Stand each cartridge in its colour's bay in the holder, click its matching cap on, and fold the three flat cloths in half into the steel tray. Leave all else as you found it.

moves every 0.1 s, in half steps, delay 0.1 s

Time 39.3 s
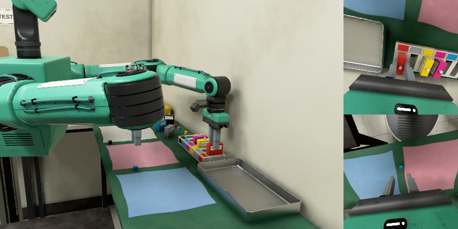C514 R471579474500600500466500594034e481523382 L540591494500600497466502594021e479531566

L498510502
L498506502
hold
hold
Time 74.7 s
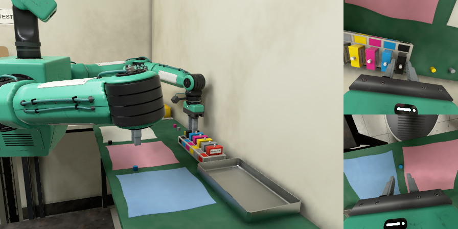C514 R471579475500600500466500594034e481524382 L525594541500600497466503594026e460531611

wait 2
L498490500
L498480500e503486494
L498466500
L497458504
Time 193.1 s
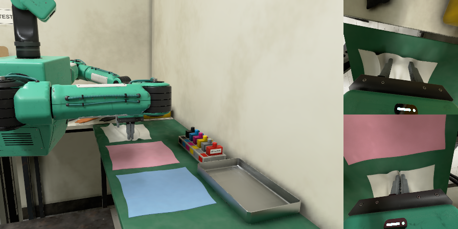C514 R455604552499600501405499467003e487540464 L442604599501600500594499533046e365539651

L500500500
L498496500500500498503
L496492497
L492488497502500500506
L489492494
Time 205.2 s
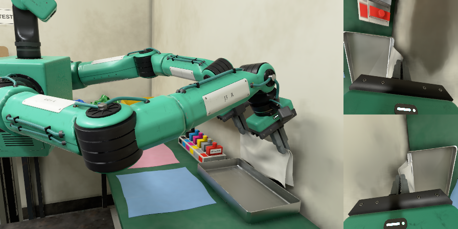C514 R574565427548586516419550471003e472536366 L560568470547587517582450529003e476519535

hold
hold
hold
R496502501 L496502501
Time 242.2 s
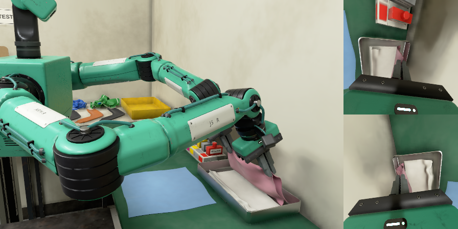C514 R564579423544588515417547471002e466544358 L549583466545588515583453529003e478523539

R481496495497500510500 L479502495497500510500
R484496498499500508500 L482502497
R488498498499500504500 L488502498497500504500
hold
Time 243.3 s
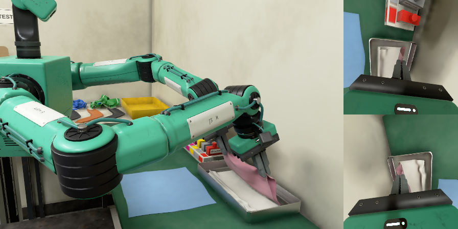C514 R561580422539591514414542470002e465544358 L546584465540591514586458530003e478524539

R483520495497500506500 L482516497497500508500
R481522495497500508500 L480518497497500510500
R480526497497500510500 L480520497497500510500e501510494
R482526497497500510500 L481522495497500510500e501514492
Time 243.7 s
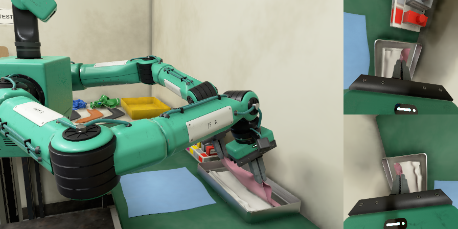C514 R558585420535593512412537469002e465544357 L543589464535593512588463530003e478526539

R482524497497500508500 L483520495497500508500
R482522497497500508500 L482520497497500508500
R482524497497500510500 L484520498497500510500
R484524496497500510500 L484520498497500510500
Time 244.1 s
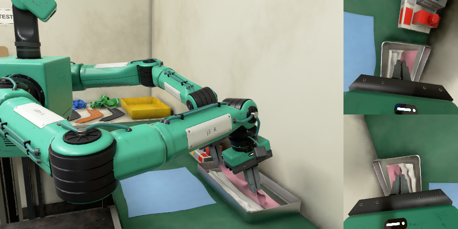C514 R554590419529595510410530469002e464545357 L539594463529595510590469531003e479530539

R486524496497500510500 L484520498497500510500
R486522498497500510500 L484518498497500508500
R486520498497500508500 L486516498497500508500
R488514498497500506500 L490512498
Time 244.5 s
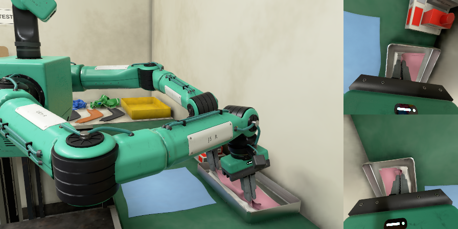C514 R552596418522597507408523468002e465547358 L536598462523597508592476532003e479533539

R492508499499500504500 L494508499499500504500
hold
hold
hold
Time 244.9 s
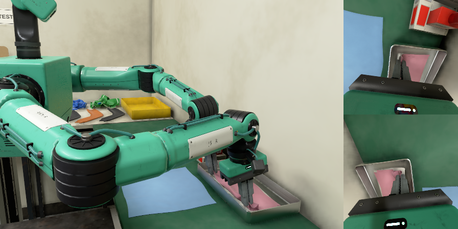C514 R551598418520598507408521468002e465547358 L536600462520598507592479532003e479534539

hold
hold
R496496501501500496500 L496496501500500498500
R494494501501500494500 L494496501501500494500
R494494501501500494500 L494496501501500492500
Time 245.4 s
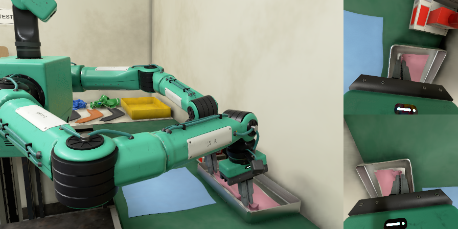C514 R550598418522597507408523468002e464547357 L535600462522597508592477532003e479534539

R496494501503500494500 L494494501501500494500
L496496501
hold
R496498501
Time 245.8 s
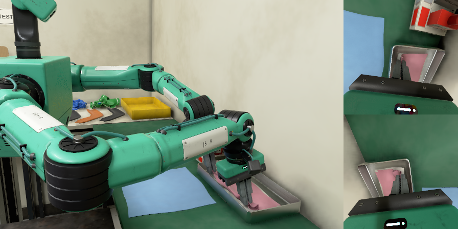C514 R550597418524597509409526468002e463548356 L535600462525597508591474531003e479533540

hold
hold
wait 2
L498496500
hold
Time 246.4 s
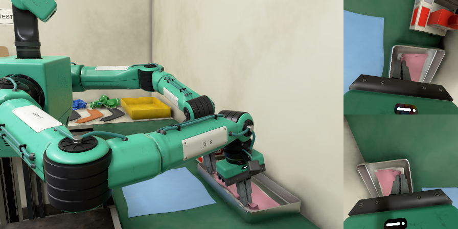C514 R550597418524597509409526468002e462548355 L535599461525597508591474531003e479533540

hold
hold
R500498502500500500510 L498498502500500498510
L498498502500500498509
hold
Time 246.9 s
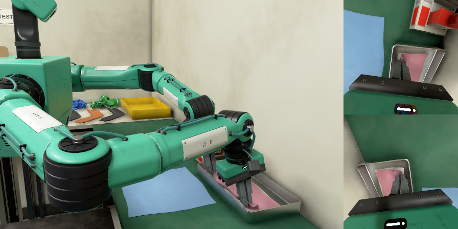C514 R550598418524597509409526468012e462548355 L535599461525596508591473531013e479533540

hold
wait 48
R496494501498500498500 L496496501
R496492501 L496492501
R496488501501500496500 L496488501503500496500
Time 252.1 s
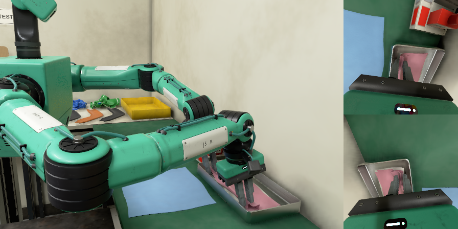C514 R550597418525596508409526468012e462547355 L535599461525596508591473531012e479533540

R498482500503500496507 L496484501503500496507
R496474499 L494476501e499486494
R494468501500500500516 L494466501500498500517e496478497
R494462501497500504500 L494460501498500502500
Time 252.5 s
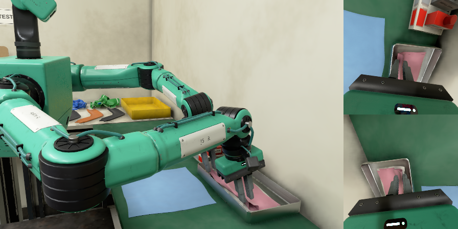C514 R549593417526596509409528469012e461546354 L534595461527596509591471531012e479529540

R494458501497500506524e509482507 L492458499497500506525
R493458503499500506500e509480507 L494458501497500506500
R494464501499500504528e509486507 L494462501499500506511
R496472499497500504500e505490505 L494472501499500504500
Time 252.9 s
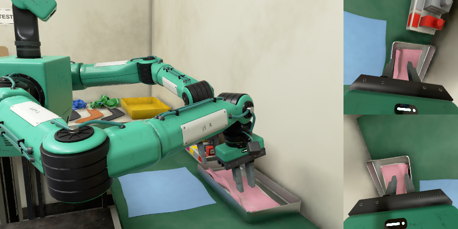C514 R548584417523597508408524468040e463542355 L533586461523597508592476532040e478525540

R496480499 L496482499
L498490502
hold
R498498502
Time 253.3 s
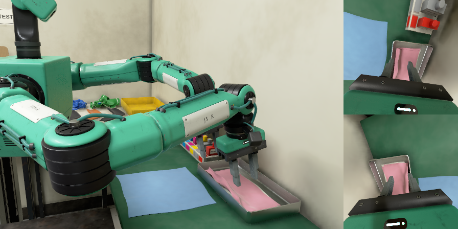C514 R548582417522597507408523468040e463541355 L533583461522597508592476532040e478524540

hold
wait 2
R488498502500500502500 L487498504500500502500
R473498504499500504503 L475498504499500504503
R455500505499500506500 L457500506497500506500
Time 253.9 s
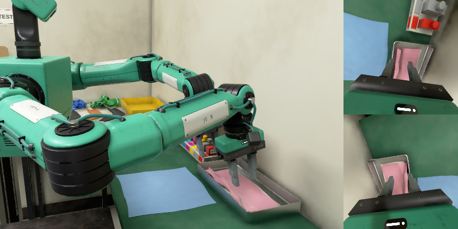C514 R544582417520598507408521468043e462541355 L529584461520598507592478532043e478524541

R436502506497500508504 L438502507497500510500
R428502505497500510500 L430502508496500512500
R426502507497500510500 L430504509497498510503e502502527
R426506507497500510500 L430508508497498510500
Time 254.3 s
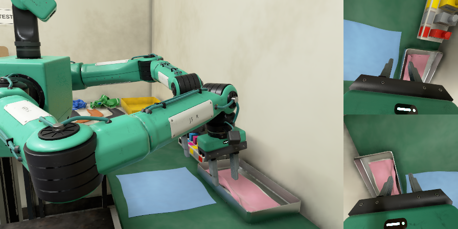C514 R531583418514599504407515468044e457541350 L517585462514599505593485533046e479524548

R428510507498500510504 L432510510496500512500
R434516506498500510500 L436516510497500510500
R436518508497498510500 L440520511498500510504
R438522509497498510500e489500492 L442522509498500510500
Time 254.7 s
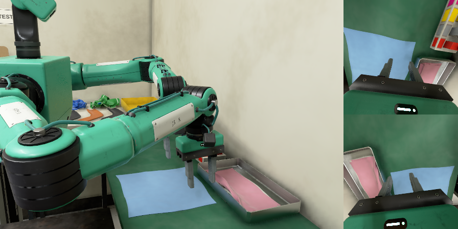C514 R517587419508600502406508467048e453543347 L503588464507600503594492533050e479527553

R442522509497500510503 L446522510497500508500e501516518
R444522508497500508500 L448524512497500508500e501514518
R448520508499500508500 L452522511499500508500e500510512
R461518506499500506500 L464518509499500506500e501516508
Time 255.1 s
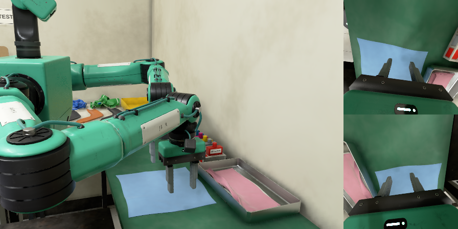C514 R505592421502600500406502467051e449542344 L492594465501600501594498533050e479530557

R475510504499500504500 L477508505497500504503e501512508
hold
R494500501
L498498502
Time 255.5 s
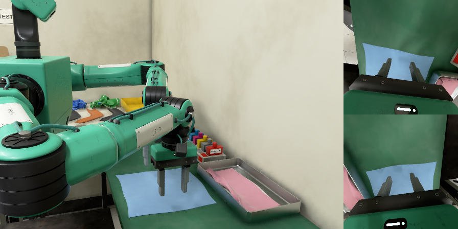C514 R502594421500600500406500467051e449543344 L489595466500600500594500533053e479531558

hold
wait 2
R500502502 L498502502
R500508502 L496508501
R498516502 L496516501
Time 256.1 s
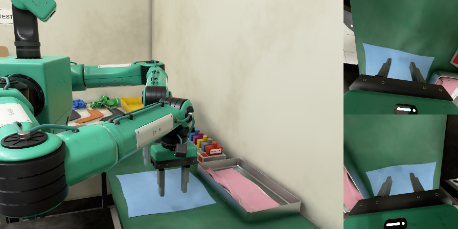C514 R502594421500600500406500467051e449543344 L489595466500600500594500533053e480532558

R498522500500502500500 L494522499
R498524500 L494524499
R498522500500502498500 L494522501498502498500
R498518500 L496518501
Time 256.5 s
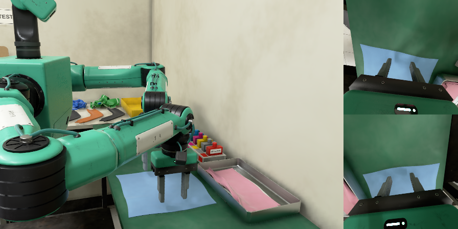C514 R502600421500600500405500468051e448545344 L488601466500600500594500533053e480535558

R498514502 L498514502
R498508502 L498510502
R498504502 L498504502
L498500502
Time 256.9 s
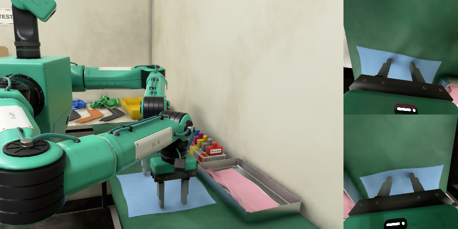C514 R502603421501600501405501468051e448546344 L488604466500600499595500533053e480536558

hold
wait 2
R498500502 L498500500
L498502500
R498502500 L500502502
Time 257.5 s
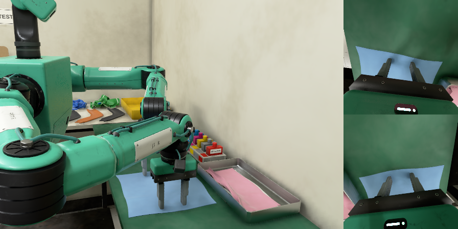C514 R502603421501600501405501468051e448546344 L488604465500600499595500533053e480537558

L500502502500498502500
R498502502 L498502502500498502497
R498502502500498500500 L498502502500500500509
hold
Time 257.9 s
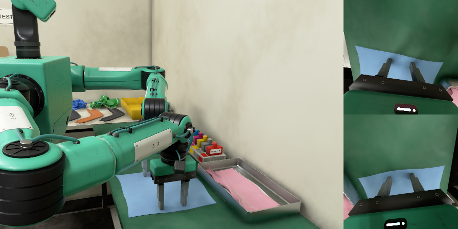C514 R502604420501600501405501468051e448546344 L488605466500600499594501533051e480537558

hold
hold
hold
L498504502
R498502502
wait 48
R498504502500500500492 L498504502498500500492
hold
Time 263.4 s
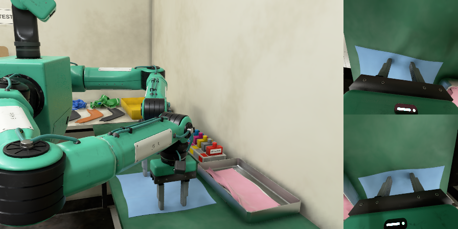C514 R502604420500600500406500467045e448546344 L488605465500600499594500533044e480537558

R500502502
hold
R500502502500500498494 L498504502500500500494
hold
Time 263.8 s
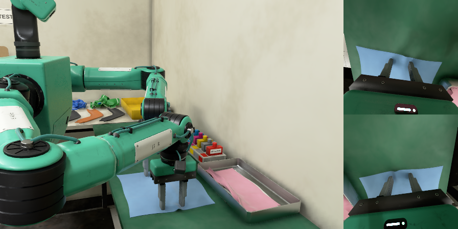C514 R502604421500600500406500467038e448546344 L488605465500600499594500533039e480537558

hold
hold
R500504502500500500493 L498504502500500500493
hold
hold
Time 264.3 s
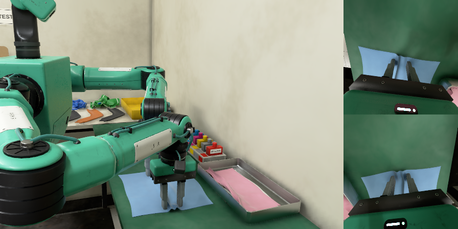C514 R502604421500600500406500467032e448546344 L488605465500600499594500533032e480537558

hold
R500502502500500498494 L498504502500500500493
hold
hold
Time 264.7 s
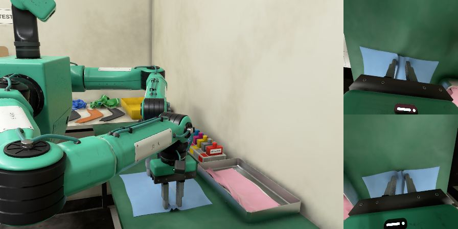C514 R502604421501600500406501467026e448546344 L488605465500600499594500533026e480537558

hold
R500502502500500500493 L500504502500500500494
hold
hold
hold
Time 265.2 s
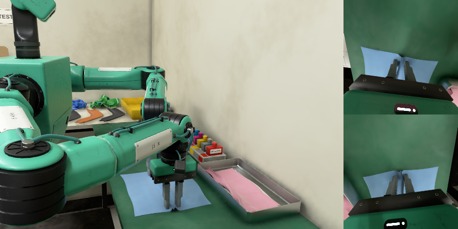C514 R502604421500600500406500467020e448546344 L488605465500600499594500533020e480537558

hold
hold
R500502500500500500492 L498504502500500500492
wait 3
R498502502500502498496 L498506502500500502495
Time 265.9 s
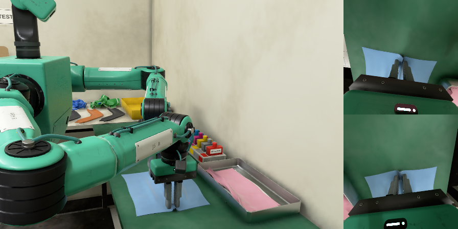C514 R502604421500600500406500467012e448546344 L488604466500600499594500533013e480537558

hold
hold
hold
R498504500500500500495 L496504501500502500495
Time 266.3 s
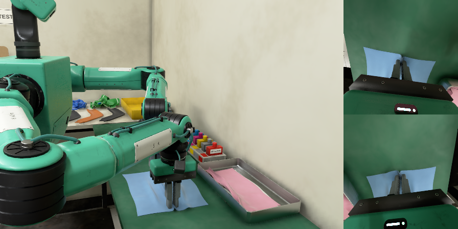C514 R502604421501600500405501468007e448546344 L488605465500600499594501534006e480537558

hold
L496504501500500500500
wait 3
R498496502 L496498501
R498488502 L496490501
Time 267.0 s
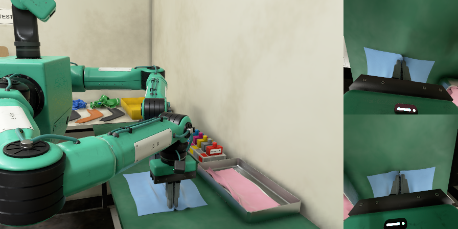C514 R502604421501600500405501468003e448546344 L488604465500600499594500533003e480537558

R500474502500498500500 L498476502
R498460502 L498460502502500500500
R498450502 L498452502
R498446502498500500500 L498448500502500498500e499468496
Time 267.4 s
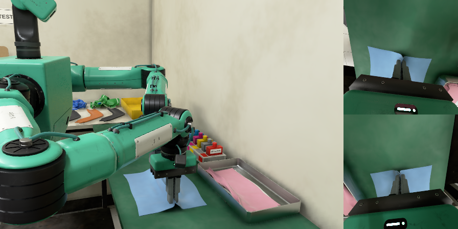C514 R502597421501600501406501467003e448544344 L488599465500600500594500533003e480534558

R500438502 L500440500503500496500e497458491
R500432502500500498500 L500432500503500496500
R502428502501500494500 L500430500503500496500
R506426501501500494500 L502428498501500494500
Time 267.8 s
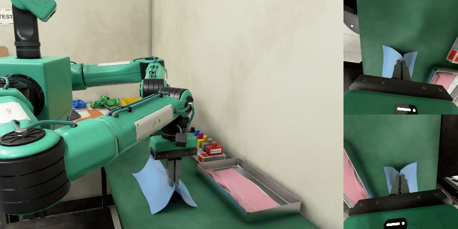C514 R502584421502600500406502467003e449540344 L488585465502600501594498533003e479524557

R516430498503498492500 L512430498501500492500
R531434497503498490500 L529434494503500490500
R548446493504500488500 L546446491506500489500e492460472
R562458491504500486500 L560458489506500485500
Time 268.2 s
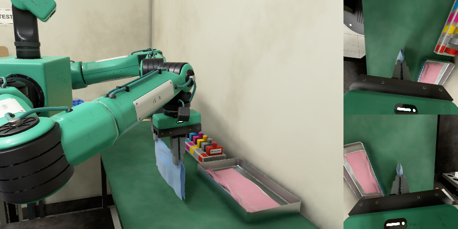C514 R507569420508600503406509466003e450537345 L493571464508600503594492533003e477516554

R570468494504500484500e515488510 L568468492505500483500
R573474497505500483500 L572476495505500483500
R575480501505500483500 L573484501504500484500
R574488505504500484500 L574490505504500484500
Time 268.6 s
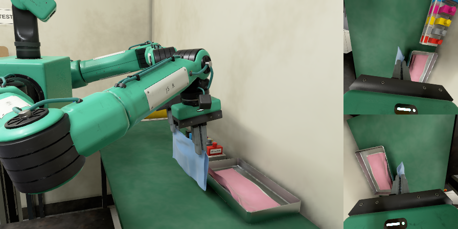C514 R525563419520598507408521467003e454535348 L511564462520598508592479532003e476512548

R573496509504500484500 L573494509504500484500
R573500513504500484500 L571498511504500484500e498498486
R573500513504500484500 L571500513504500486500e498500486
R573502513504500486500 L573500515502500486500e500504484
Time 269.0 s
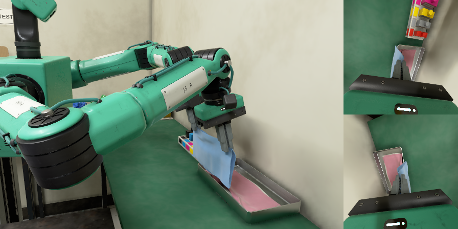C514 R540562420529595510410530468003e460536353 L525564464529595511590469531003e476511545

R573502515504500486500 L571502515504500486500
R573502515504500484500 L571500513504500486500
R571502515504500484500 L571500513504500486500
R571502513504500486500e529500533 L571500513504500486500
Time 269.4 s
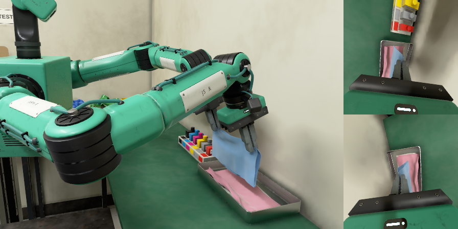C514 R558563424538591514414541469003e466537359 L543565467538591514586460530003e476513541

R571500513504502486500 L569502513504500486500
R565498514504502486500 L563502512502502486500
R547500511502500488500 L545500509502502488500e499508478
R527500506501500492500 L527498508501500492500
